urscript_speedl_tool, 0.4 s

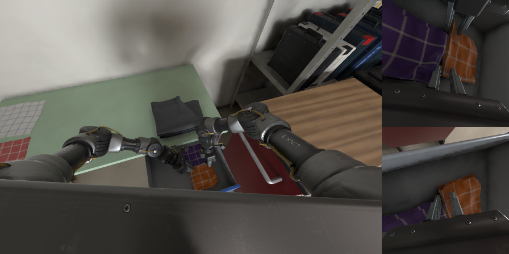R 108 812 247, 11 93 -35, 27 -37 -89, 22. L -2 814 213, 61 78 -14, 27 -37 -89, 21. Base. Head 3 58. Camera 1513, 0 85 53, 100 0 0

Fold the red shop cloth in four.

speedl(in_tool([0.038, 0.002, -0.013, 0.06, 0.00, -0.01]), a=5) # right
rq_move(190) # right
speedl(in_tool([-0.027, 0.004, -0.034, 0.06, 0.00, 0.04]), a=5) # left
rq_move(189) # left
set_base([0.000, 0.000, 0.000])
set_head([0.00, 0.00])
